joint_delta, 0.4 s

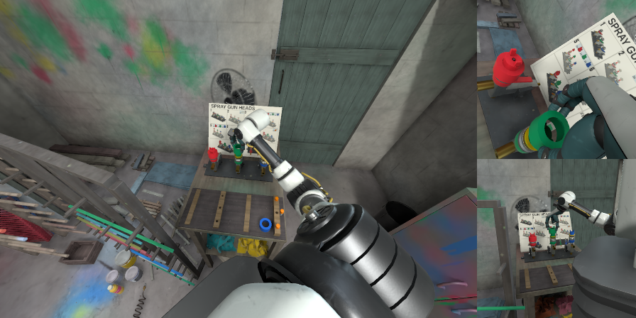R joints 19 39 99 34 -79 12, 516 -437 1013, 0 2 -100, 99 -12 0, 44, tips 15 16 124, 24 74 126, 6 75 125, -10 43 56, -22 42 51. Torso joints 433. Base. Head -40 45. Camera 55 -57 1538, 54 -45 -71, -64 -77 0

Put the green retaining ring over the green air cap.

R492493492493515495486t502520496i499488498m500492498r500499500l500500500 B500500500
